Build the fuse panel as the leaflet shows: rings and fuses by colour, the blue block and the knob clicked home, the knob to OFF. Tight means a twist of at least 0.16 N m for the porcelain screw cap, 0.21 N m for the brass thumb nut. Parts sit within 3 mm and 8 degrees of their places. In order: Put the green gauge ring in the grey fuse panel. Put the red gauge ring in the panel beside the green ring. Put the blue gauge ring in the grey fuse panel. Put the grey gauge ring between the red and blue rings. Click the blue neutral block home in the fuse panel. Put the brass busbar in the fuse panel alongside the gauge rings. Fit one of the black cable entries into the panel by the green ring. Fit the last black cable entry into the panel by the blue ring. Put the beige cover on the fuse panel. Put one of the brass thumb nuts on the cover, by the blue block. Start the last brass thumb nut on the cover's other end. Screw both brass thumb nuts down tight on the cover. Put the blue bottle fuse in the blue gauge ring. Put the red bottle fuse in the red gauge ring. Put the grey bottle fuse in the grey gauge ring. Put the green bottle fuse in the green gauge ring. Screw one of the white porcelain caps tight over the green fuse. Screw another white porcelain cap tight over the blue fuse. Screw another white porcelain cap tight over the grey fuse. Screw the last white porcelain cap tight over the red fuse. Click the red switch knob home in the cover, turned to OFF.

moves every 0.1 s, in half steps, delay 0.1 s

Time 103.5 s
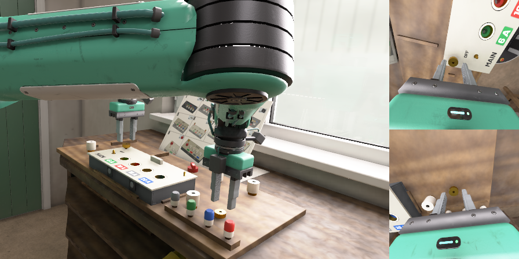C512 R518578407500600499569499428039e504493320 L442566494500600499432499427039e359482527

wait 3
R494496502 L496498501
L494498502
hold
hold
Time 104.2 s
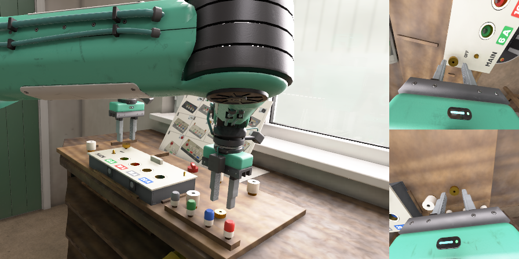C512 R518578408500600499569499428039e504493321 L442566495500600499432499427039e359482527

R498498501
hold
hold
hold
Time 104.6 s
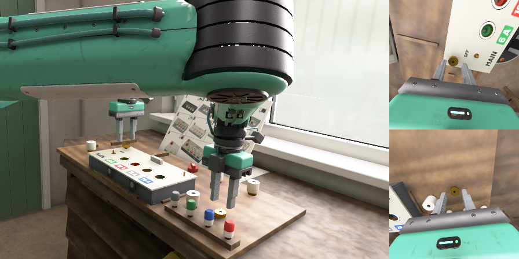C512 R518578408500600499569499428039e504493321 L442566495500600499432499427039e359482527

hold
R496510498 L500508500
R495522497 L501518502
R495528497 L501524502
R496528498 L500522503
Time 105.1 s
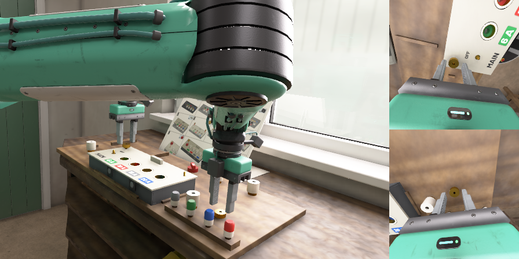C512 R518582408500600499569499428039e504495321 L442569495500600499432499427039e360484527

R497520497 L497516500
R496510498 L497508500
hold
hold
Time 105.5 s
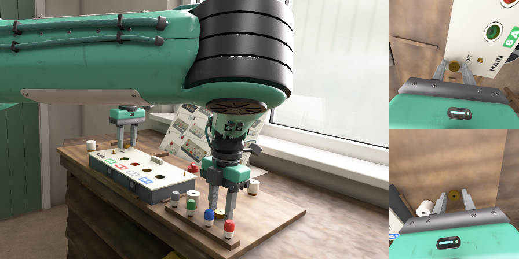C512 R517586407500600499569499428039e504496322 L442572495500600499432499427039e360485527

R498498501500500500461 L497498500499500498460
hold
R497498500
hold
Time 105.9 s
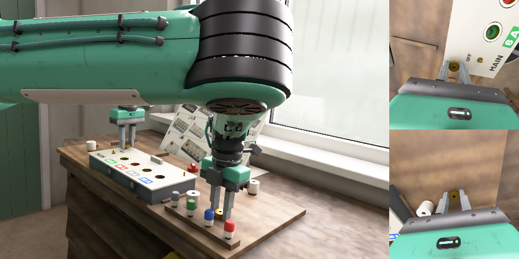C512 R517586407500600499569499428027e504496322 L442572495500600499432499427025e360485527

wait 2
R496482501
R492464507499496498500
R484434519499488498500e500474516
R476414531500482500500e500464521
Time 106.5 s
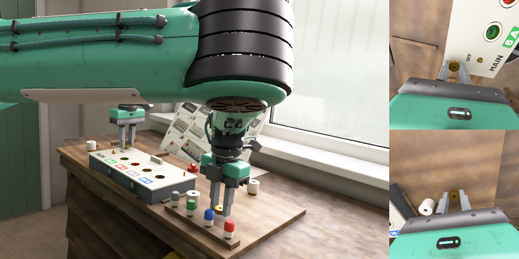C512 R517581408501600499571499430027e504493322 L442572495500600499432499427025e360485527

R465428548500472500500
R453458565498460501500
R445482577498454501500
R441494582500452500500
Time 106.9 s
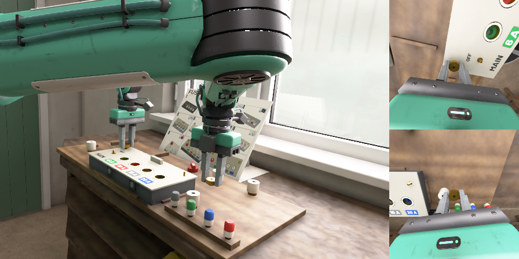C512 R509568420500600499586499449027e506488334 L442572495500600499432499427025e360485527

R443498578500452500500e506490587
R448500568500456500500e503492580
R461498552503466500500e500496561
R472500538503476500500
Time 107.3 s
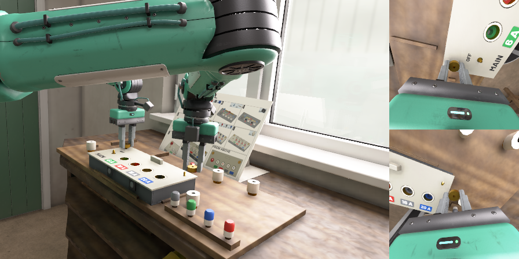C512 R498568436501600498598499481027e506486349 L442572495500600499432499427025e360485527

R483504523500486500500
R491508511
hold
R499500498
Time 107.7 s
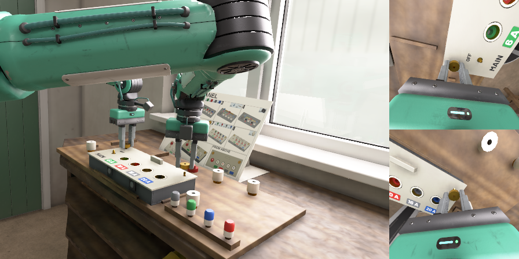C512 R495569441500600498599499490027e506487354 L442572495500600499432499427025e360485527

hold
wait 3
R499500498
hold
R499498498
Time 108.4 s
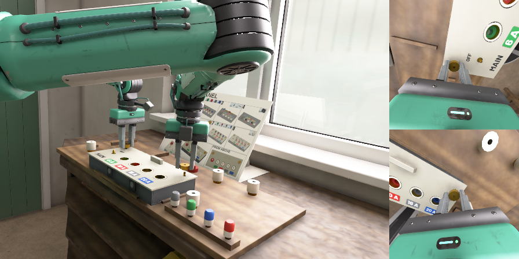C512 R495570441500600499599499489027e506487353 L442572495500600499432499427025e360485527

hold
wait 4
R498500501
R498502501
R498502501
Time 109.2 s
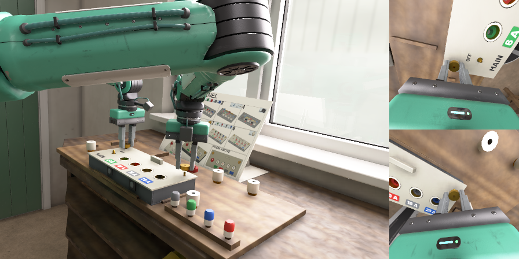C512 R495570441500600499599499489027e506487353 L442572495500600499432499427025e360485527

R498504501
R497508500
R499510498
R499510498
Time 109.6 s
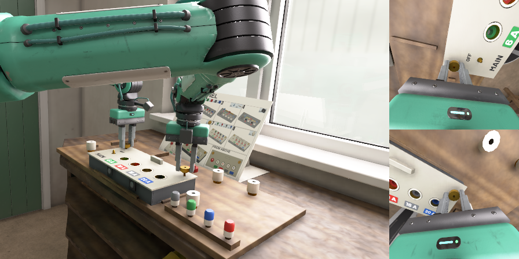C512 R495572441501600498599499489027e506488354 L442572495500600499432499427025e360485527

R497506500
R497502500
hold
hold
R499500498500528500500 L497498500500528500500
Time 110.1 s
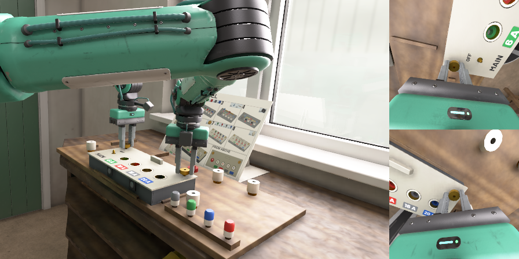C512 R495573441500600499599499489027e507488354 L442572495500600499432499427025e360485527

R499500498500560500500 L497498500500560500500
R497500500500588500500e498494507 L498498501500586500500
R497500500500606500500 L498498501500604500500
R497500500500612500500 L498498501499612498500
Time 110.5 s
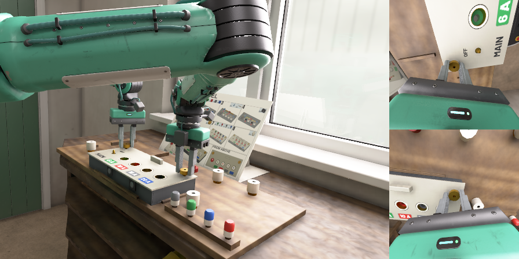C512 R495573441500600499575499434027e506487354 L442572495500600499402500478025e360488528

R497500500500614500500e498492510 L498500501499614498500e500512503
R497500500499614498500 L498500501499616498500
R497500500499614498500 L498500501500616497500
R497500500500614500500e496490511 L498500501499614498500
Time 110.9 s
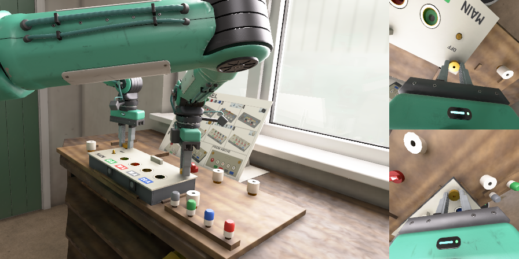C512 R495573441500600499499499400027e506486355 L442572495500600499420500561025e359490529

R498500501500614500500 L501500502499614498500
R498500501499616498500 L501500502499614498500
R498500501500616500500 L501500502499614498500e497510503
R498500501500614500500 L500500500497616497500
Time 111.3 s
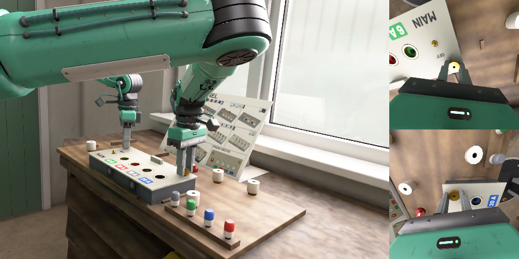C512 R495573441501600499423500436027e505483356 L442572495499600499494501600025e359493529

R498500501500614500500e496488511 L500500500499616498500
R498500501500614500500 L500500500499614498500
R498500501500616500500 L502500499499614498500
R498500501500616500500e495488512 L502500499497614500500
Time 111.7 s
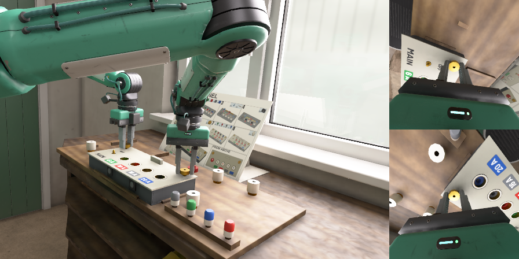C512 R495573441500600499401500517027e505481357 L442572495500600500572500569025e358495530

R498500501500614500500e500506506 L502500499497616500500e500508503
R498500501499614498500 L500500497497616500500
R498500501500614500500 L500500497499614498500
R498502501500614500500 L499500498499614498500
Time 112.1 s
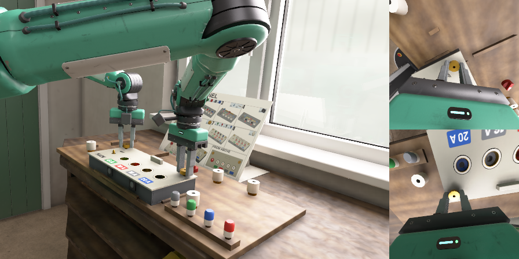C512 R495573441500600499449501586027e504480357 L442572495500600500600500490025e358497530

R500502500499614498500 L499500498497614500500e504506499
R500500500499616498500e503510503 L499500498497616500500
R500500500499616498500 L499500498499616498500
R500500500499614498500 L499500498500614500500
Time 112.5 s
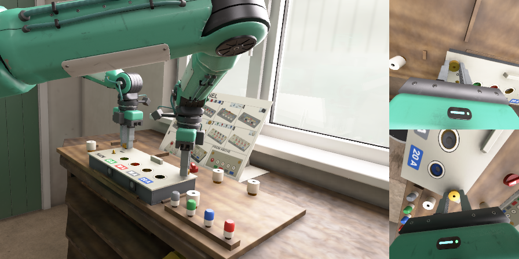C512 R495573441500600499532501595027e505480357 L442572495500600499557499418025e358498530

R499502498499612498500 L499500498499612498500
R499502498499596498500 L499500498499596498500
R499502498500574500500 L499500498500574500500
R499500498500542500500 L497500500500542500500
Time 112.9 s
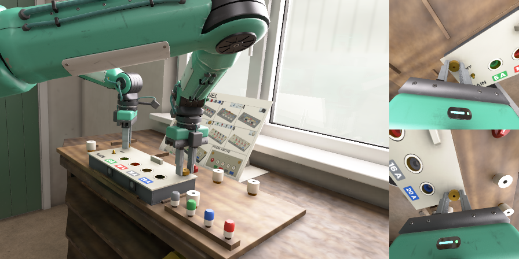C512 R495573441500600499586500550027e504479357 L442572495500600499489499401025e358499530

hold
hold
hold
R499502498500482500510 L497500500500484500510e502494499
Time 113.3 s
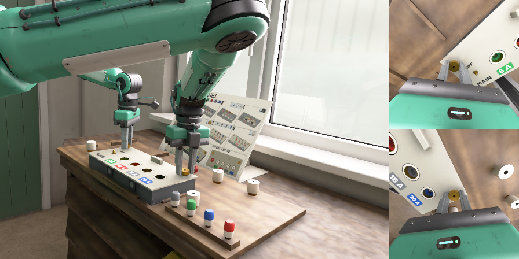C512 R495573441500600499589500545027e504479357 L442572495500600499483499401025e357499530

R499500498500462500507 L497500500500462500508
R497500500500430500500 L499498498500430500500
R498496501500402500500e503506503 L499496498500402500500
R498496501500390500500 L499498498500390500500
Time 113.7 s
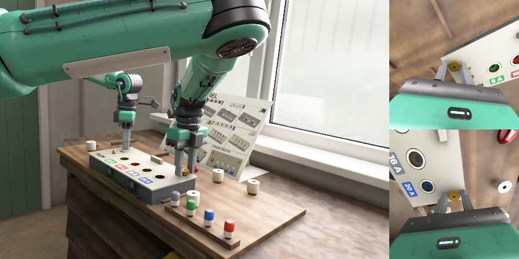C512 R495574441500600499557501582034e504481357 L442572495500600499532499405033e357498530

R497496500502390499500 L499498498500388500500
R499498498500388500500 L499500498500388500500e506498498
R499498498500388500500 L499498498500390500500
R499498498500388500500e503512500 L497498500500388500500
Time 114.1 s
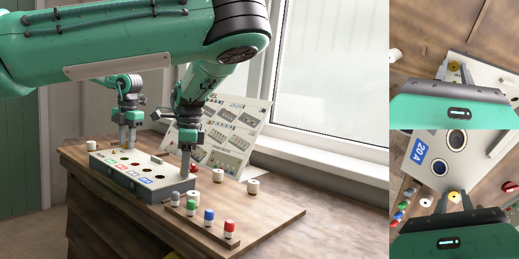C512 R495573441500600498477502597034e505483356 L443572495500600499592499461033e358497530

R497498500500388500500 L497498500500388500500
R497498500501390502500 L497498500500388500500e507492496
R499498498501390502500 L499498498501388502500
R499496498500388500500e501508502 L499498498501390502500
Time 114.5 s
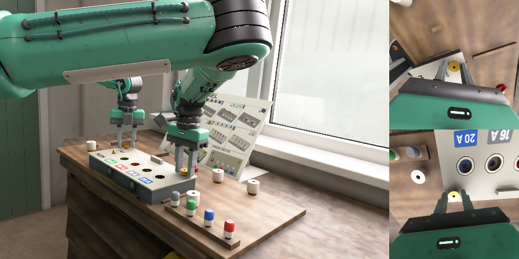C512 R495573441500600499412501548034e506486355 L442572495500600499590501543033e358495530

R499498498500388500500 L497498500500388500500
R498498501500388500500 L497498500502388499500e503490497
R497498500501388502500 L497498500500388500500
R499498498501388502500e501508502 L499498498500388500500
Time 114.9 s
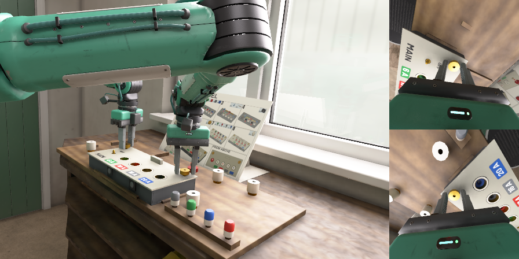C512 R495573441500600499406500466034e506488354 L442572495500600499528501596033e358494529

R499500498500388500500 L500498500501388502500
R497498500500388500500 L499498498501390502500
R497498500500390500500e501508502 L497498500500390500500e505490496
R499498498500390500500 L497498500500388500500
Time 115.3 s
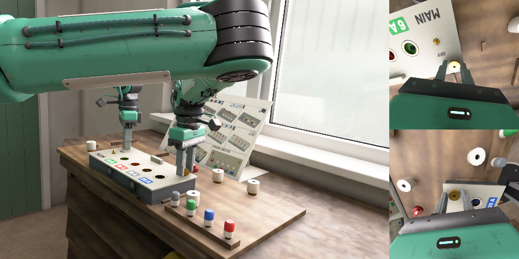C512 R495573441500600499463499407034e507489354 L442572495500600499447501585033e359492529

R499496498500388500500e501506502 L497498500501388502500
R499498498501388502500 L499498498501388502500
R498498501501388502500e501508502 L499498498502388499500
R497500500500388500500 L497500500500388500500
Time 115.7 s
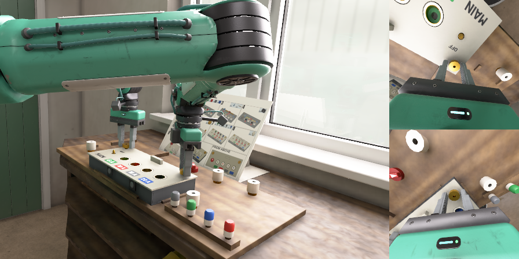C512 R495573441500600499545499411034e507491353 L442572495501600499401501517033e359489528

R497498500500392500500 L497498500501392502500
R499498498500414500500e501504504 L499498498501414502500e508486493
R499498498500442500483 L499498498500442500484
R497498500500470500500 L497498500500470500500
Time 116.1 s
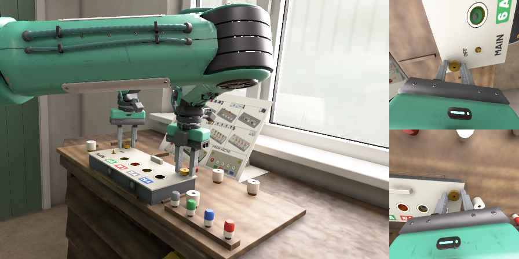C512 R495573441500600499590500456027e507492353 L442572495500600499411500454032e360487527

L497498500500490500500
hold
hold
hold
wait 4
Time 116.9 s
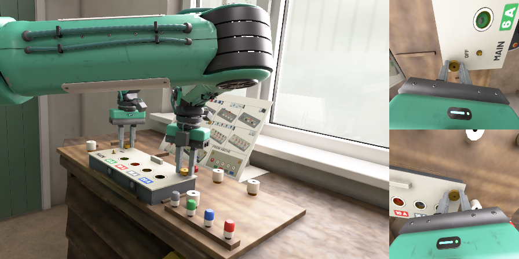C512 R495573441500600499591500459026e507492353 L442572495500600499413500450025e360487527

R499498498502528499500 L499498498500530500500
R499498498500562497500 L499498498500562500500
R499498498500588500500e498492510 L499498498499588498500
R497498500500606500500 L499498498499608498500
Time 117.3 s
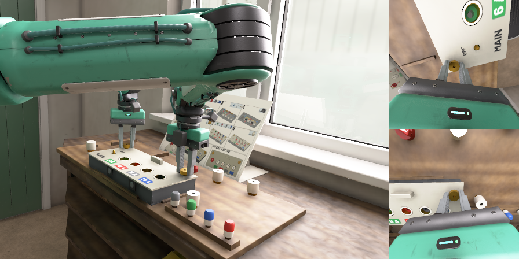C512 R495573441500600499568499426025e507491353 L442572495500600499401500489025e359488528

R497498500499616498500 L499498498499616498500
R497498500500618500500 L502498499499618498500
R497498500500618500500e499494508 L502498499499618498500e503510500
R497498500500618500500 L502498499499618498500
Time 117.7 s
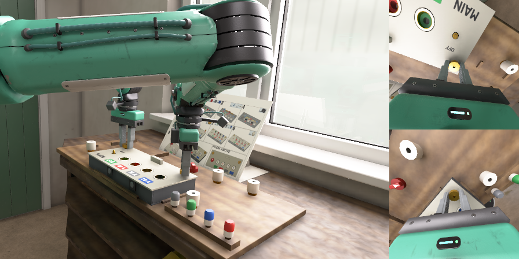C512 R495573441500600499486499401025e507490353 L442572495500600499428500570025e359491529

R497498500500616500500 L502498499499618498500
R497498500500616500500e498494510 L502498499499616498500
R497498500500618500500 L500498497499616498500
R498498501500618500500 L500498497497618497500
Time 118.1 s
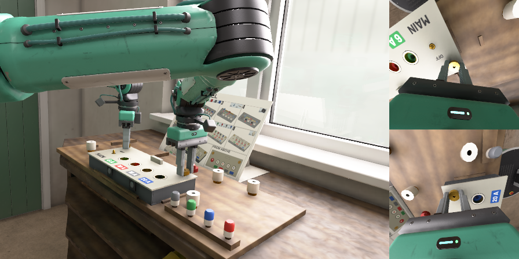C512 R495573441500600499415500448025e506488354 L442572495500600500508500600025e359493529

R498498501500618500500e496490511 L500498497496618498500e501508502
R498498501500618500500 L500498497497618500500
R498498501500616500500 L500498497499618498500
R498498501500616500500e498494510 L500498497497618500500
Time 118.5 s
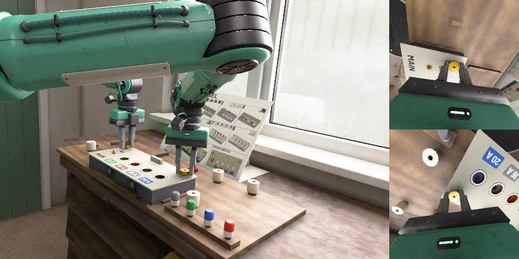C512 R495573441500600499405501533025e506486354 L442572495500600500583500556025e358495530

R498498501500618500500 L500498497497618500500
R498498501499618498500e496486514 L500498497497618500500
R498500501499618498500 L500498497497618500500
R498500501500618500500 L500498497497618500500e504508499
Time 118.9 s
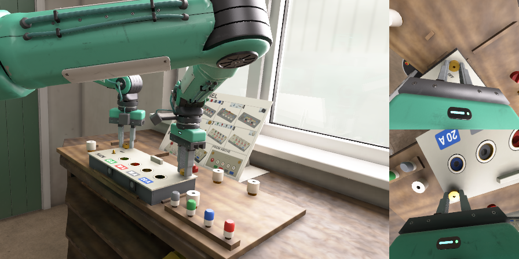C512 R495573441501600499466501594025e505484355 L442572495500600500596500471025e358497530

R500500500500616500500 L500498497499616498500
R500500500500616500500e496488511 L500498497499616498500
R500500500500618500500 L500498497499618498500
R500500500499616498500 L500498497499616498500
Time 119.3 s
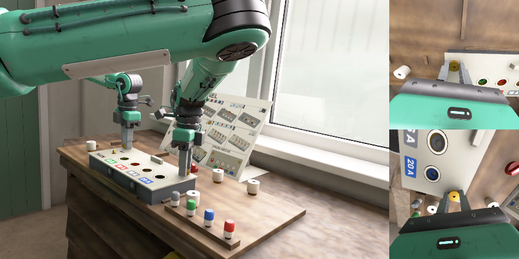C512 R495573441500600499551501586025e505481356 L442572495500600500539500408025e358498530

R499500498499598498500 L500498497497598500500
R499500498500574500500 L500498497497576500500e500500500
R499500498500542500500 L500498497499542498500
L500498497499514498500
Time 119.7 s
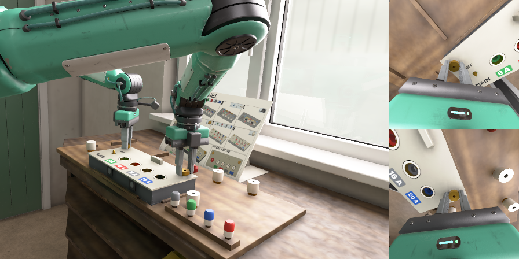C512 R495573441501600499589500546025e504480357 L442572495500600499483499401025e358499530

R499500498500502500500
hold
R499500498500498500510 L500498497500496500510
R499500498500484500508 L500498497500484500508
R499498498500464500500e500502506 L499498498499464498500
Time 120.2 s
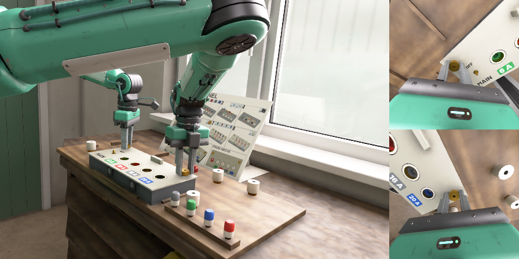C512 R495574441500600499588500547035e504480357 L442572495500600499484499401034e358498530

R497496500500432500500 L497498500499430498500
R496496501500402500500 L497498500500402500500
R499498498500390500500e504516502 L499498498500390500500
R502500499500388500500 L499500498500388500500
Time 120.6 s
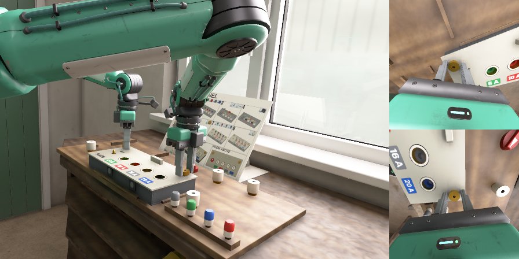C512 R495573441500600499548501587033e505482356 L442572495500600499541499409033e358498530

R499498498500388500500 L497498500501388502500e507492496
R497498500500388500500e503512500 L497498500501388502500
R497498500501388502500 L499498498500388500500
R499498498501390502500e503512500 L497498500500388500500
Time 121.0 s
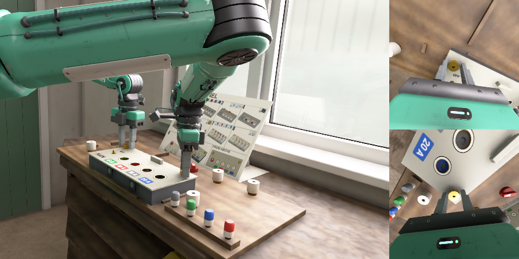C512 R495573441500600499467501594033e506484356 L443572495500600499595500470033e358497530

R499498498500390500500 L497498500500388500500
R497498500502388499500 L499498498500388500500
R497498500500388500500e501510502 L499498498500388500500e506492498
R499498498500388500500 L499498498501388502500
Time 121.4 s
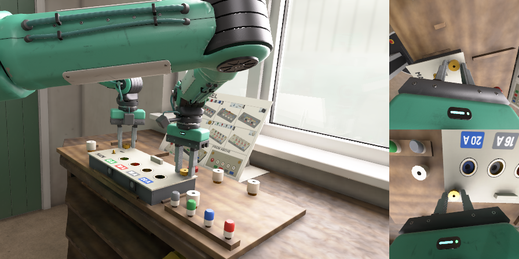C512 R495574441501600499408501538033e506486355 L442572495500600498586501552033e358495530

R500498500500388500500 L497498500501388502500
R499500498500388500500e501508502 L497500500500388500500
R497498500501388502500 L497498500502388499500
R497496500501388502500 L497498500501388502500e509490495
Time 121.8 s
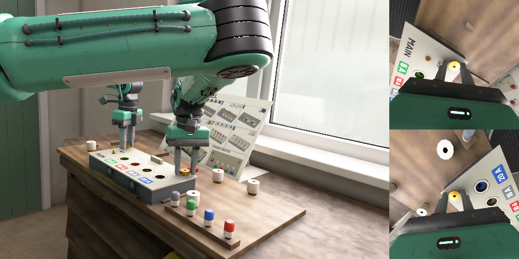C512 R495574441501600499410500456033e506488354 L443572495500600499518501598033e358494529

R499498498500388500500 L499498498501388502500
R499498498500388500500e501508504 L500498500500388500500
R499498498500388500500 L497498500500388500500
R497498500500388500500 L497498500501388502500
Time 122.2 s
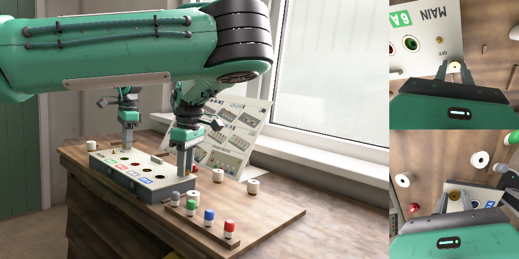C512 R495573441500600499474499404033e507490353 L443572495500600499438501579033e359492529

R497498500500388500500e501506504 L499498498501388502500e506486495
R499498498500388500500 L499498498500388500500
R499498498500388500500 L499498498500388500500
R497498500500392500500e501508504 L497500500501392502500
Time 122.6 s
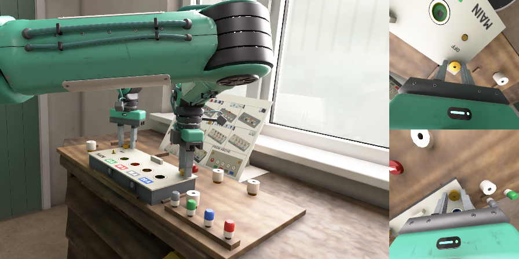C512 R495573441500600499555499416033e507492353 L443572495500600499400501506033e359489528

R498498501500414500500 L497498500501414502500
R497498500500442500484 L497498500500442500484
R499498498500470500500 L497498500500470500500
L499498498500490500500
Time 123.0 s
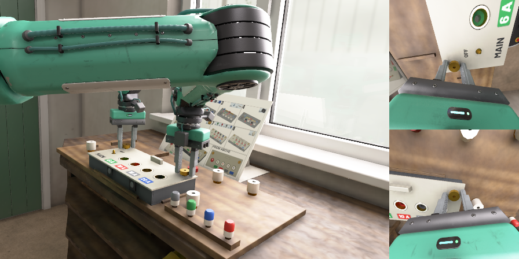C512 R495574441500600499591499459026e507492353 L442572495500600499413499451026e360488528

hold
hold
hold
R499498498500530500500 L499498498500530500500
R499498498500562500500e498492507 L499498498500562500500
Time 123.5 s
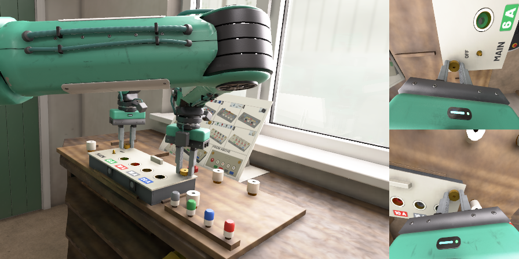C512 R495574441500600499591499458025e507492353 L442572495500600499412499452025e360488528

R497498500500588500500 L499498498499590498500e503510500
R497498500499608498500 L499498498499608498500
R497498500500616500500 L500498500499616498500
R497498500500616500500 L500498500499618498500
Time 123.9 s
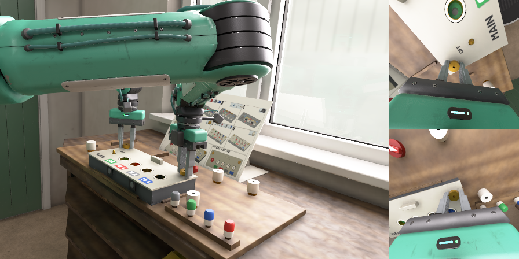C512 R495574441500600499541499409025e507491353 L442572495500600499402500521025e359490528

R497498500499616498500e498490510 L502498499499618498500
R497498500499618498500 L502498499499618498500
R497498500500618500500 L502498499497618497500e503510500
R497498500500618500500 L502498499497618497500
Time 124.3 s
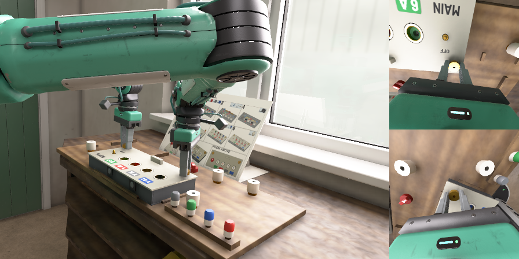C512 R495574441501600499456499410025e507489354 L442572495499600499454500589025e359493529

R497498500500618500500 L502498499497620497500
R498498501500618500500e498492510 L502498499497620497500
R498498501500618500500 L500498497497618497500
R498498501500618500500 L500498497497618497500
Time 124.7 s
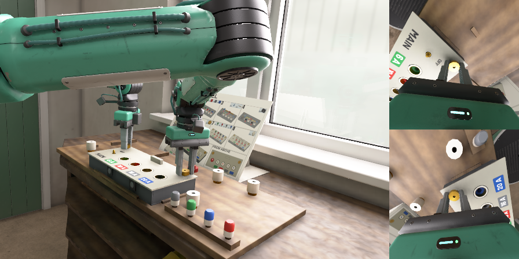C512 R495574441500600499402500478025e506487354 L442573495500600500540500591025e358495529

R498498501500616500500e498490510 L500498497497618500500e500508500
R498498501499616498500 L500498497497618500500
R498498501499618498500 L500498497497618500500
R498498501499618498500 L500498497497618500500
